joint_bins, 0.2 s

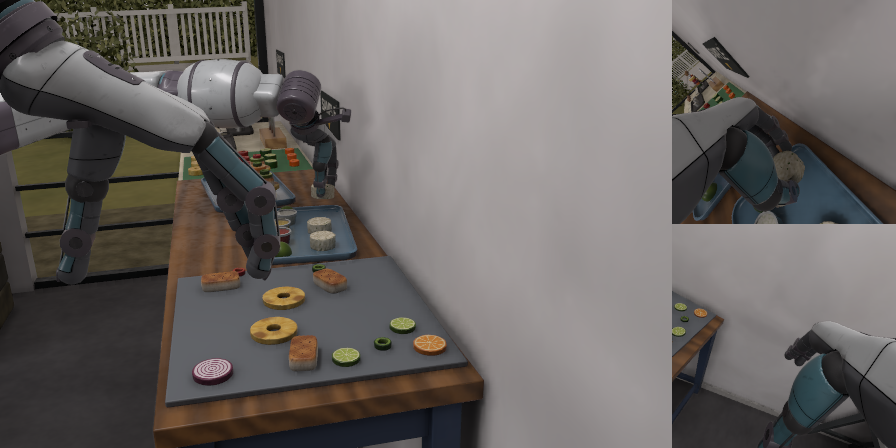R joints 115 73 -46 128 81 -98 50, 582 -328 312, 1 0 -100, 100 0 1, 119, tips 21 -14 152, 30 130 154, 6 130 155. L joints 134 69 -104 88 57 -91 93, 767 648 88, -1 1 -100, -26 -96 0, 43, tips 22 -25 153, 34 -89 155, 9 -90 155. Torso joints 368. Camera 679 -805 496, 7 94 -33, 100 -9 -3

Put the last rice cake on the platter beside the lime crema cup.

129 127 128 128 128 127 128 255 128 128 128 128 128 128 128 128 128 126 128 122 127 128 135 132 61 128 128 128 128 128 128 128 128 128 127
